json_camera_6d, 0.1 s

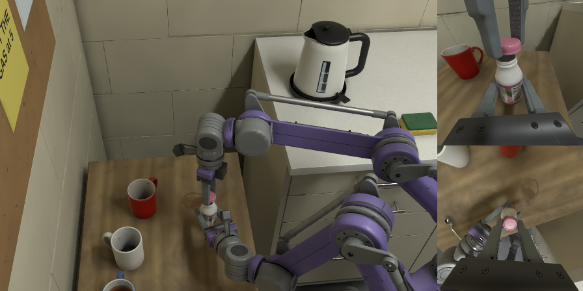R -24 132 1318, -2 68 73, 37 -67 64, 33. L -34 181 1391, -35 -42 84, 93 -25 26, 42. Camera 1201, 3 -68 -73
{"right": {"position": [-0.024, 0.132, 1.318], "rotation": [-0.928, -0.286, 0.239, 0.372, -0.674, 0.638], "gripper": 0.033}, "left": {"position": [-0.034, 0.181, 1.391], "rotation": [-0.104, -0.874, -0.475, 0.932, -0.252, 0.259], "gripper": 0.042}}

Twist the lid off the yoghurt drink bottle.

{"right": {"position": [-0.015, 0.107, 1.325], "rotation": [-0.911, -0.315, 0.267, 0.412, -0.661, 0.627], "gripper": 0.027}, "left": {"position": [-0.044, 0.178, 1.388], "rotation": [-0.096, -0.878, -0.469, 0.935, -0.241, 0.259], "gripper": 0.036}}
